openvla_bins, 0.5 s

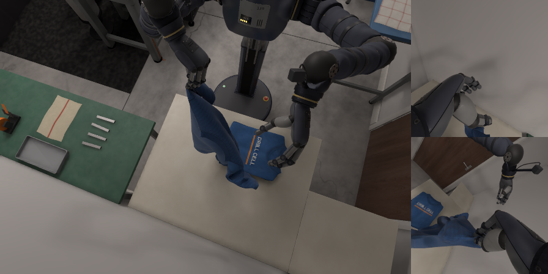R -34 -164 681, -12 58 81, 88 44 -19, 0, tips 13 41 125, 21 51 126, 1 51 126, -12 48 122, -27 49 109. L 160 26 606, -65 46 61, -37 -89 27, 72, tips 15 -3 125, 21 -88 127, 4 -92 126, -14 -92 123, -30 -90 109. Base. Camera 2196, -8 -26 -96

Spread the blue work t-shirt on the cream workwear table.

126 117 104 136 136 143 1 128 128 128 128 128 128 128 128 128 128 128 128 128 128 128 128 126 135 136 152 139 211 128 127 128 128 124 128 128 128 128 128 128 128 130 125 127 128 128 128
